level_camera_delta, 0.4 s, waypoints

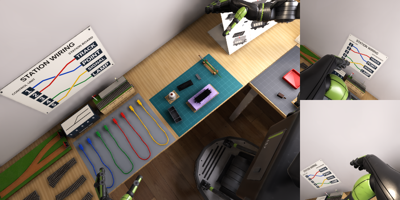R 139 667 527, -88 26 -41, -45 -14 88, 96, tips 15 -12 123, 21 106 124, 4 106 125, -13 107 122, -28 104 102. L -198 666 -4, 11 36 93, 98 12 -16, 96, tips 15 12 123, 21 -106 124, 4 -106 125, -13 -107 122, -28 -104 102. Base. Camera 1825, -15 93 33, 99 16 0

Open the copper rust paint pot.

L500499500500500500500 B505506447
